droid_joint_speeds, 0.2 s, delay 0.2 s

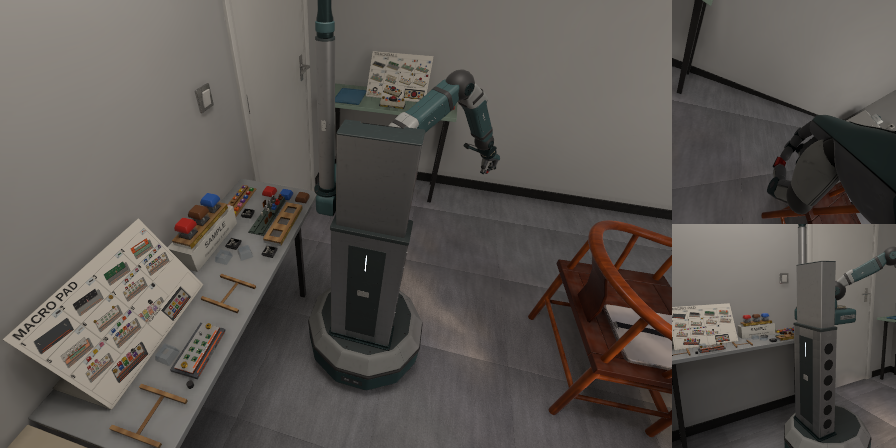R joints 43 52 93 -4 -2, 541 -428 804, 1 -3 -100, 75 -67 3, 3, tips 19 33 107, 19 58 108, 6 45 63. Torso joints 617. Base. Camera -1000 -128 1691, 73 21 -65, 28 -96 1

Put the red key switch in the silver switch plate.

[0.37, 0.02, -0.03, 0.02, 0.01, 1.00, 0.000, 0.000, 0.000, 0.000, 0.000, 0.000, 0.000, 0.000, 0.000, 0.000, 0.000, 0.000, 0.00]
